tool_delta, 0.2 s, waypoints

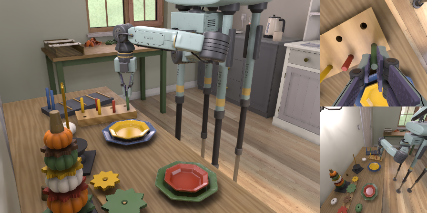R -139 381 1084, 0 100 0, 100 0 -7, 9. Base. Camera 499, 0 38 92, 100 0 0

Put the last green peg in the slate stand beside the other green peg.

R501490467500500500491
